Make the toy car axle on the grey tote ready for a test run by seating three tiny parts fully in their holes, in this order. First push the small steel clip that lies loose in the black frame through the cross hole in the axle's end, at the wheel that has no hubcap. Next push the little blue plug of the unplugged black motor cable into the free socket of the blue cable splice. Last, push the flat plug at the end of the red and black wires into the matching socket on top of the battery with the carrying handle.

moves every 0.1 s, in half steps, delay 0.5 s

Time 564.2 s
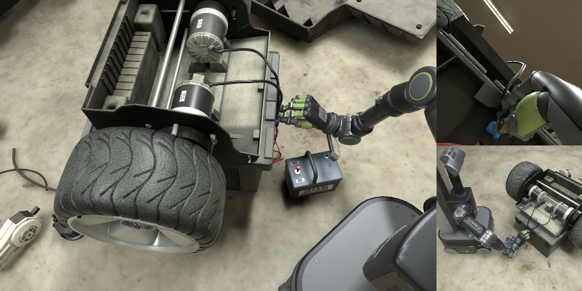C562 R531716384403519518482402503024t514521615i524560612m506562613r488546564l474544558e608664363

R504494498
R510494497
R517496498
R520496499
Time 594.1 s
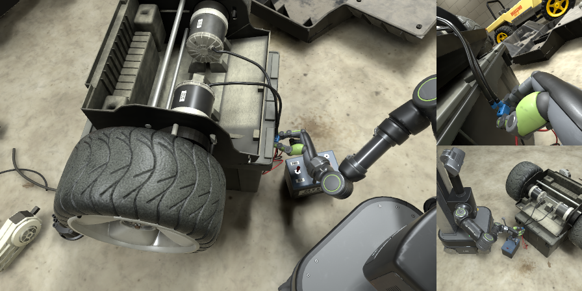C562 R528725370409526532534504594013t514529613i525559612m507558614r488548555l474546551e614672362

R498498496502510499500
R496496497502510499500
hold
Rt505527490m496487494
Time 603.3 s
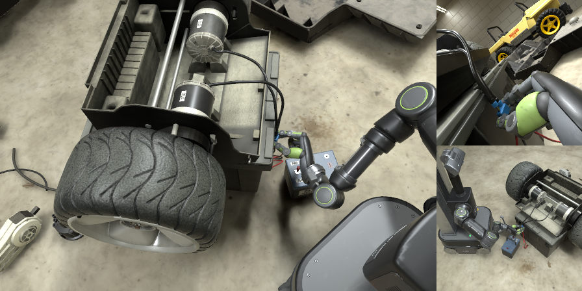C562 R527720368411511545544494589013t515529613i526560612m504558614r488548555l474546551e606677361

hold
hold
hold
R500500500507500496500
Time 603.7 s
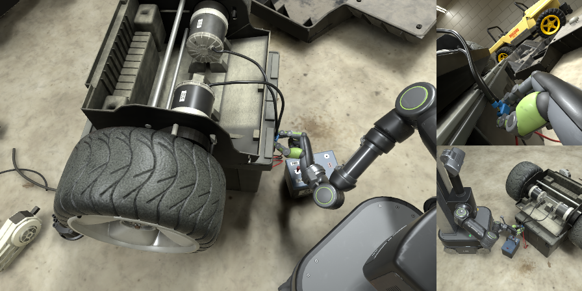C562 R527720368411512545544494589013t515530613i526560612m507559615r488548555l474546551e606677361

R501498502513502495500
R501498502517502494500
R500498500517500494500
R501498502519500493500
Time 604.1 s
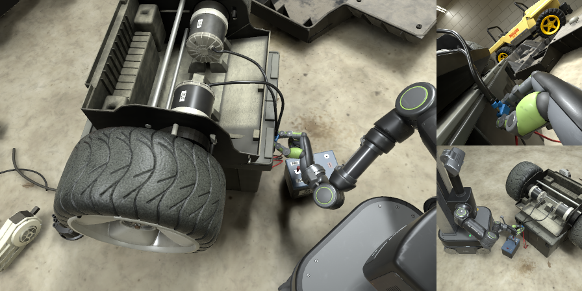C562 R527721368411512545544494589014t515529614i525559612m507558615r488548555l474546551e606677361

R501498502517502494500
R498500501511500495500t505525491i499491497m499490495
hold
R500498500t504527490i499490497m499489495
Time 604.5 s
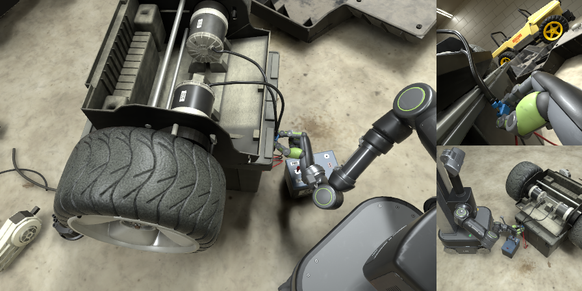C562 R527721369412511546545485588014t515529614i525559612m507558615r488548555l474546551e604678361

Rt504530488i498489497m498488494
Rt505533486i497488496m498486493
Rt505531487i497488496m499487493
Rt504525491i498490497m502491496
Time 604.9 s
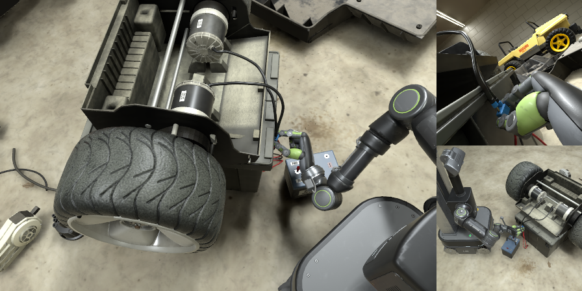C562 R527720369412510547544476586014t516529614i526560612m507557614r488548555l474546551e602678360

Ri499489497
hold
Rm500490495
hold
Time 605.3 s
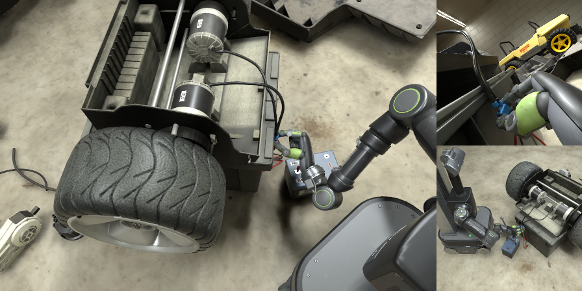C562 R527720369412510547544476587013t515529613i525560612m504557614r488548555l474546551e603678360

hold
hold
R500498500
R500496500m497489495
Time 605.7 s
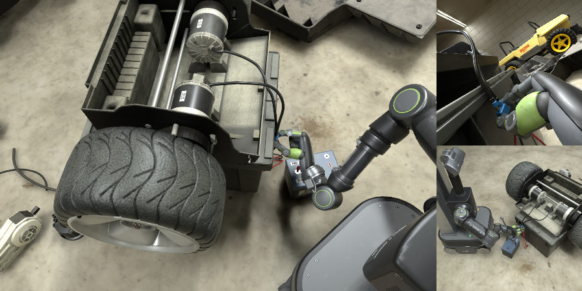C562 R527720369412510547544476587014t516529613i526560612m507558615r488548555l474546551e603678360

hold
hold
R500496500
hold
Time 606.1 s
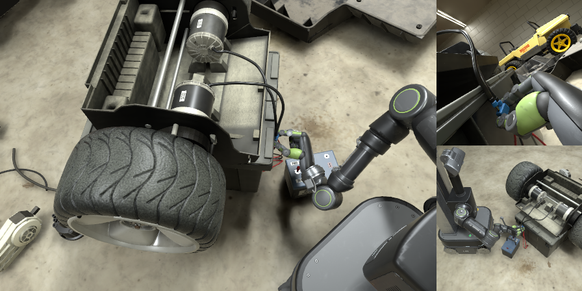C562 R527720369412510547544476587014t516529613i526560612m508558615r488548555l474546551e603678360

hold
hold
hold
hold
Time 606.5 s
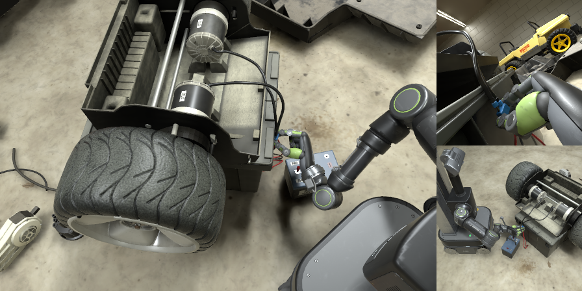C562 R527720369412510547544476587014t516529613i526560612m506558615r488548555l474546551e603678361

Rt504527489i498488496m500488494
Rt505530487i497487495m500487493
Rt505532485i497486495m499485492
Rt505533485
hold
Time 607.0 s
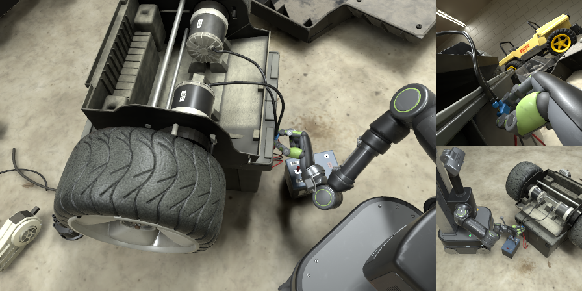C562 R527720369412510547544476587014t515529613i526560612m506558615r488548555l474546551e603677361

Rt505527489i497487495m500487493
Rt505523491i498489496m501489494
R501498497
Rt505527489i498488496m497487493
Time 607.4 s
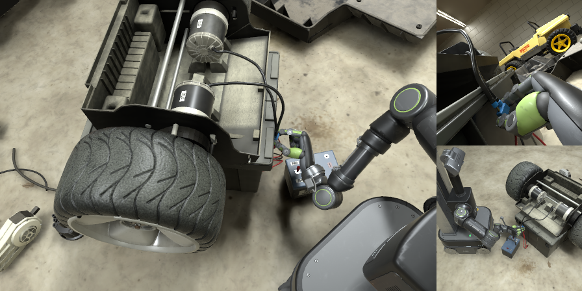C562 R527720369412510547544476587013t515530613i526561612m507558615r488548555l474546551e603677361

R500498496t505530487i497487495m498486493
Rt506532486i497485495m499485493
R498498496
Rt505526490i497487496m501489495
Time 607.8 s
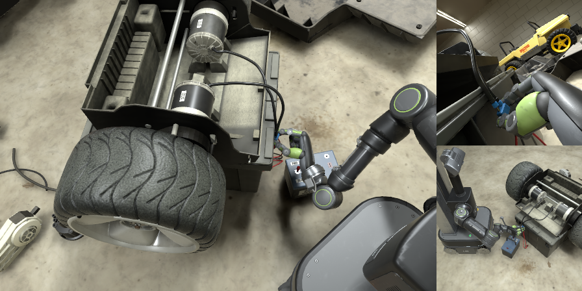C562 R527720369412510547544476587013t515530613i526560612m508558614r488548555l474546551e603677361

Rt504524491i496489496m502491495
Rt505528489i496488496m502489495
Rt504527490m501489495
Rt504526490i498489496m500490495
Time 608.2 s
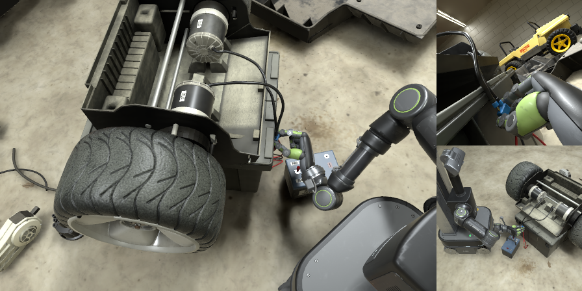C562 R527720369412510547544476586013t515529613i528560612m503557614r488548555l474546551e603678361

Rt505529488i498487496m499488494
Rt505532486i498486495m499487493
Rt504526490i499489496m499490495
Rt504524491
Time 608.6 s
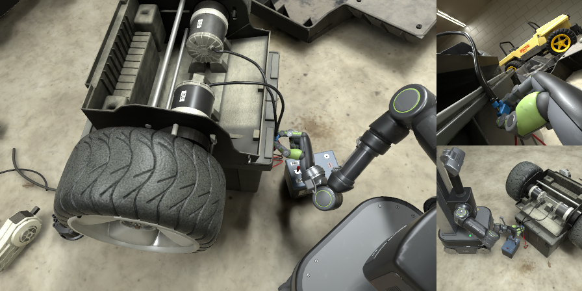C562 R527720368412510547544476587013t516529613i525560612m506557614r488548555l474546551e603678361

hold
hold
hold
R500496500
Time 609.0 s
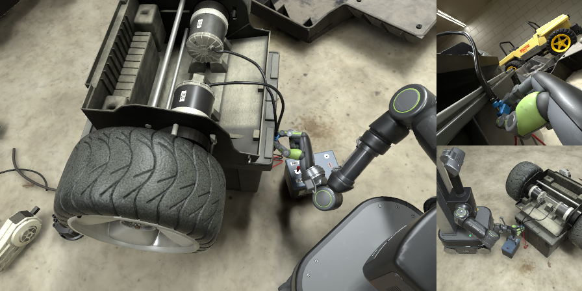C562 R527720368412510547544476587013t515529613i525561612m504557614r488548555l474546551e602678361

R502494499
Rt504526490i498488496
R499496498t504529488i497486495m500488494
Rt505531487i497485495m500486493
Rt506532485i497484494m500485492
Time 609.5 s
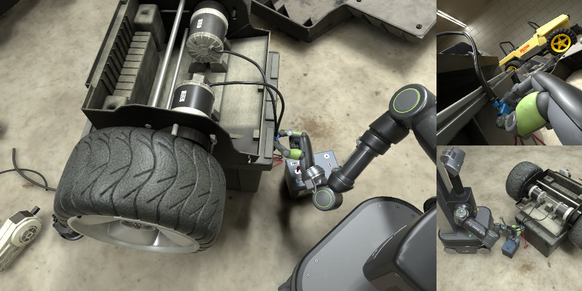C562 R527720368412510547544476587013t515529613i526561612m505558614r488548555l474546551e602678361

hold
hold
hold
hold
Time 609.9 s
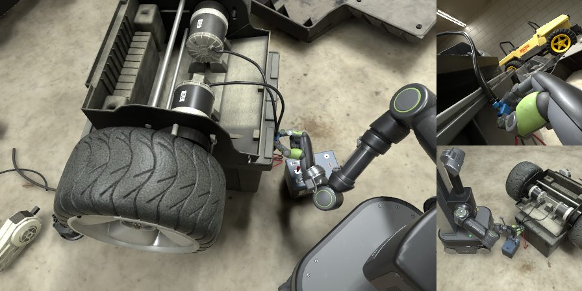C562 R527720368412510547544476587013t514530613i525561612m505558614r488548555l474546551e603677361

R499496498496500502500
R499496498493500504500
R499496498491500505500
R499496498492498506500
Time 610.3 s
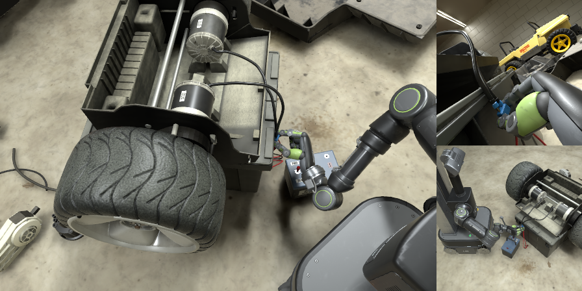C562 R527720368412510547544476587013t514530613i524560612m508558614r488548555l474546551e603677361

R499498498492498506500
R499498498489498505500
R499498498489498505500
R500496500491498505500
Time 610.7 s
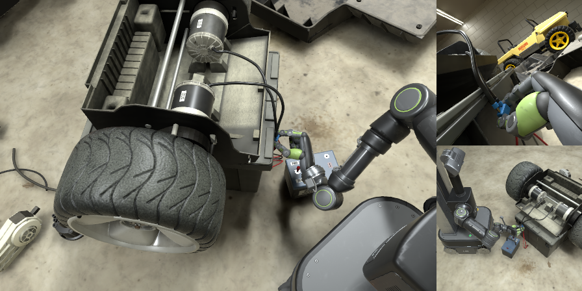C562 R527720368412511547544480587013t514530613i524560612m508558614r488548555l474546551e603677361

hold
R499496498498500501500t508533486i499486495
hold
hold
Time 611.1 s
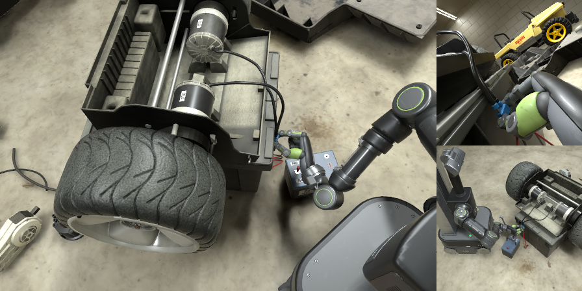C562 R527720368411510545544488589013t514530613i524560612m508558614r488548555l474546551e605677361

hold
R500496500
hold
hold
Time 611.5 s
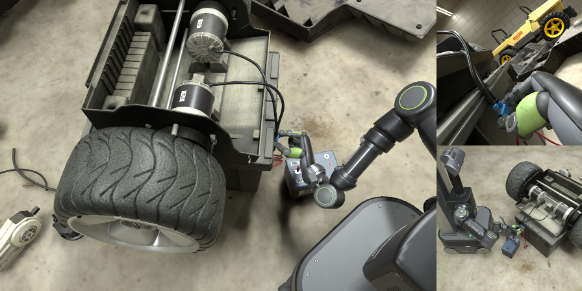C562 R527720368411511544543491590013t514529613i525559612m508558614r488548555l474546551e605677361

hold
hold
R499496498495500503500
R499498498491498505500t509533485m497484491
R499498498489498505500
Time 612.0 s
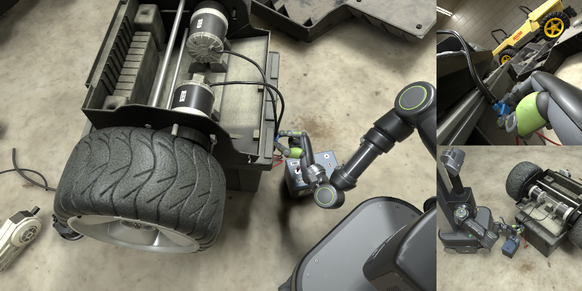C562 R527720368411510544543491590013t514529613i525559612m508558614r488548555l474546551e605677361

R500498500489498505500
R502496499489498505500m499486493
R499496498489498505500
R499496498489498505500
R499496498490498507500
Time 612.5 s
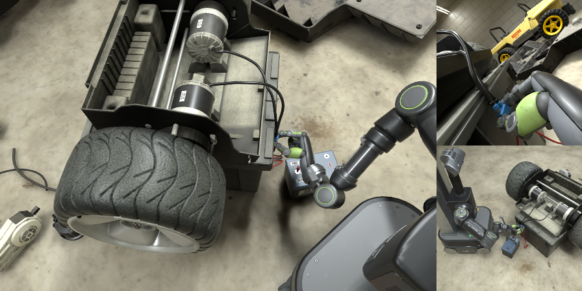C562 R527720368410510543543495590013t515529613i525559612m507558614r488548555l474546551e606676361

hold
R499496498496500502500
Rm498485492
hold
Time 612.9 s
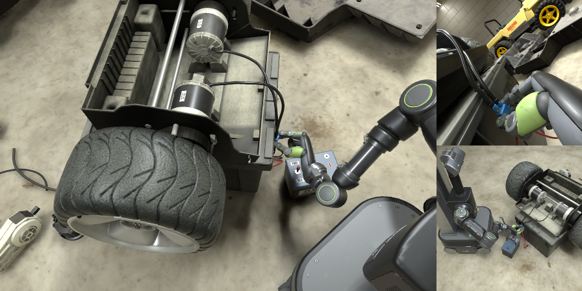C562 R527720368409511541542503591013t515529613i525559612m507558614r488548555l474546551e608676361

hold
hold
hold
R500496500501500497500
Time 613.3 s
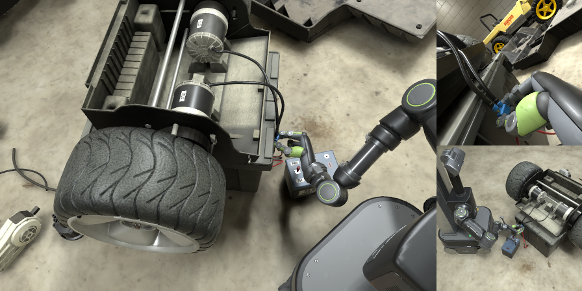C562 R527720368409510540541508591013t515529613i525559612m507558614r488548555l474546551e609675362

R500494500500500496500
R500494500500500496500
R500494500498500496500
R500492500497500495500
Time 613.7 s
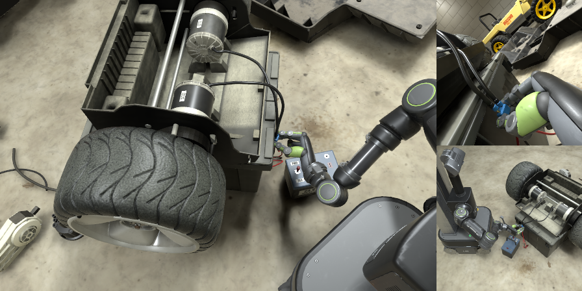C562 R527720368409510540541508591013t515529613i525560612m506558614r488548555l474546551e609675362

R499492498499500494500
R499492498499500494500
R499492498500500496500
hold
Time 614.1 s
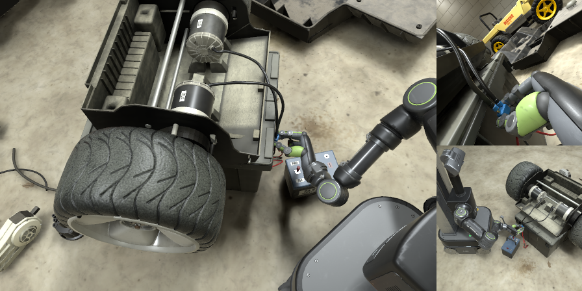C562 R527720368409513540541507591013t515529613i525560612m506558614r488548555l474546551e609675362

hold
hold
hold
hold
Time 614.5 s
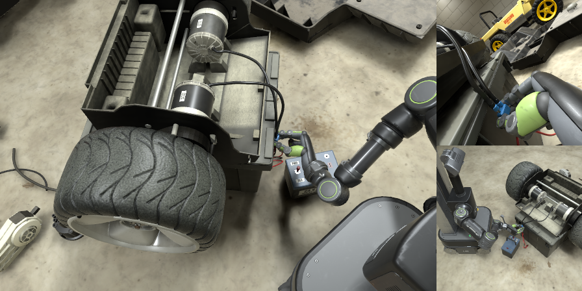C562 R527720368410518540541506591013t515529613i525559612m506558614r488548555l474546551e610674362

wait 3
R500492500499500498500
hold
hold
R499492498
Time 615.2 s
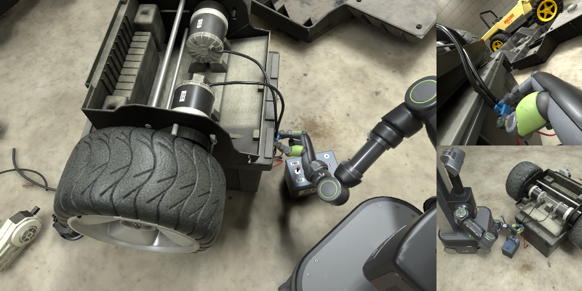C562 R527720368410518540541506591013t515529613i525559612m506558614r488548555l474546551e610674362

R499490498
R499490498500500500500
hold
hold
R499492498498500501500
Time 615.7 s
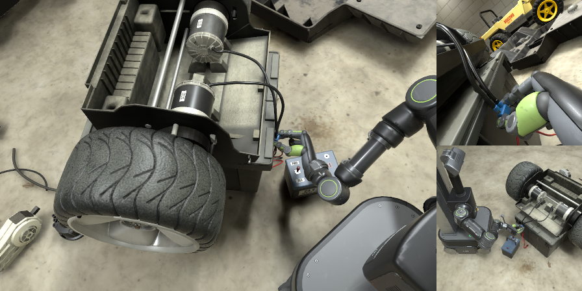C562 R527719368410519540541506591013t514529613i525559612m506558614r488548555l474546551e610673362

hold
hold
hold
Rt511533486
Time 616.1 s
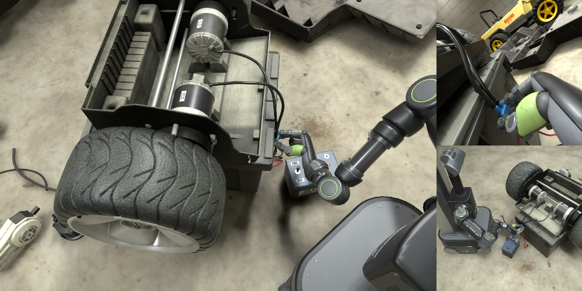C562 R527719368410519540541506591013t514530613i525559612m506558614r488548555l474546551e610673362

hold
hold
hold
R497490499t511540479i497482493m499480489
R497490499500500500500t512541477i497481492m499480488
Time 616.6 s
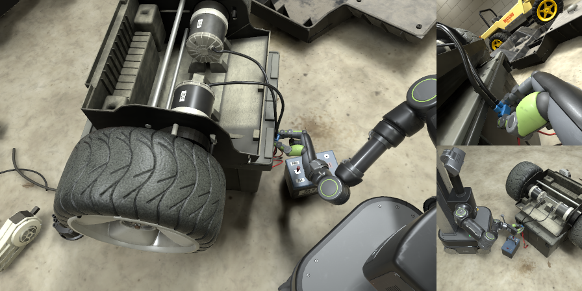C562 R527719368410520539541507591013t514530613i525559612m506558614r488548555l474546551e611673362

Rm499479488
R499488498
R499488498500500500500
hold
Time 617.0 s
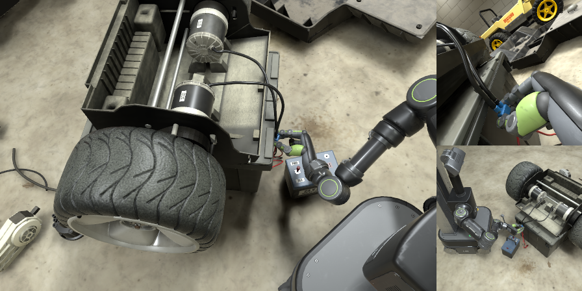C562 R527719367410520539541507591013t515530613i525559612m506558614r488548555l474546551e611673362

R497488499
R497486499500500500500
hold
Rt508540478i497480491m499480488
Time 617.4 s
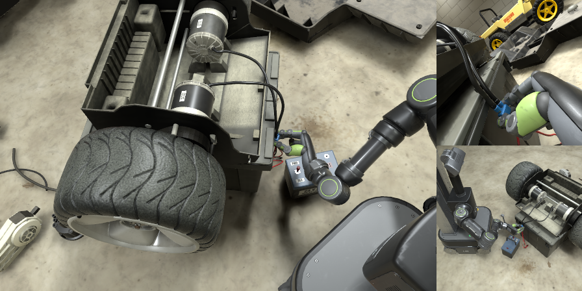C562 R527719367410521539541506591013t515530613i525560612m506558614r488548555l474546551e611672362

hold
R500490500
hold
Rt513539479i496482492m498477487
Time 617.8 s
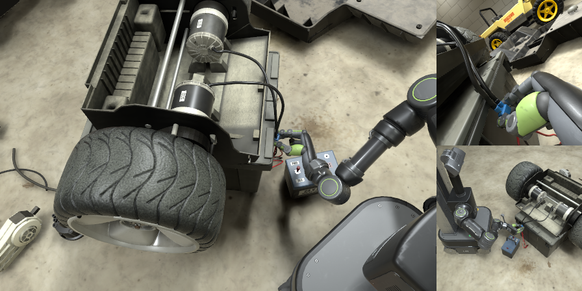C562 R527719367411522539541506591013t515530613i525560612m506558615r488548555l474546551e611672362

hold
Rt514540479
hold
Rt515540478
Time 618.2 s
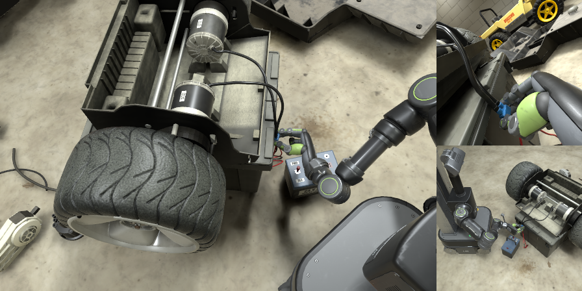C562 R527718368411521539541506591012t510531612i527558612m507560615r488548555l474546551e611672362

R499494498
hold
hold
hold
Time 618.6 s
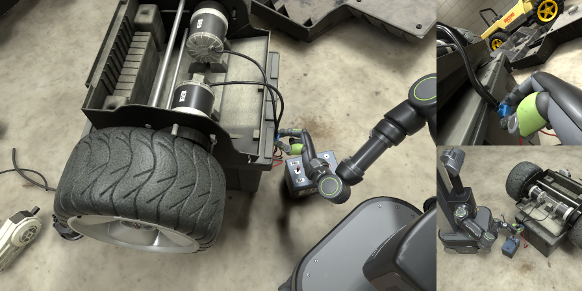C562 R527718368410521539541506591012t510531612i523559612m507560615r488548555l474546551e611672362

R499498498t513536482i499483493m498481489
R499502498t513533485i500485494m499483490
R500504500t513530487i498486495m499484491
R502506499t511529488i495488495m498484492
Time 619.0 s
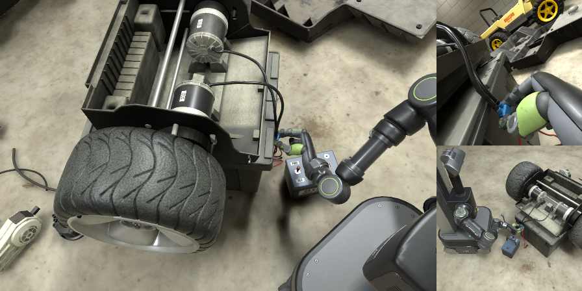C562 R527718367411521539541506591013t512531612i523559612m506559615r488548555l474546551e611672362

R502510499t509527490i495487496m500487494
R502510499t507526490m500489495
R502508499t504526490i498486495
Rt502518494i499489496m499494497
Rt501518495i500489497m501496498
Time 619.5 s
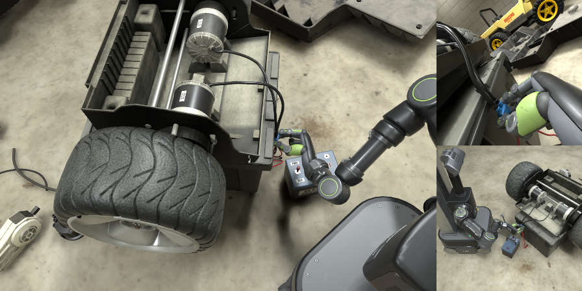C562 R527719367410521539541506591013t516530613i527560612m505558614r488548555l474546551e611672362

Rt501518495
Rm500495498
hold
R500500500
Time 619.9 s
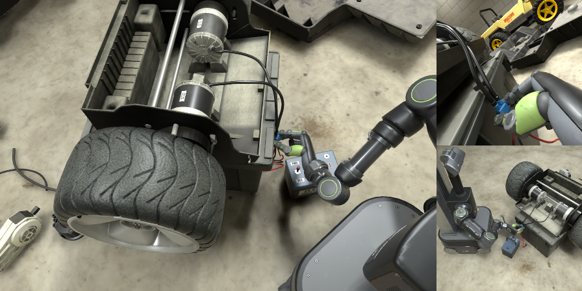C562 R527720367410521539541506591013t520530613i525562612m505556613r488548555l474546551e610673362

R503500505501496497500
R505502511504492494500t502519494i498491497
R508504516505488493500
R510506520505486493500
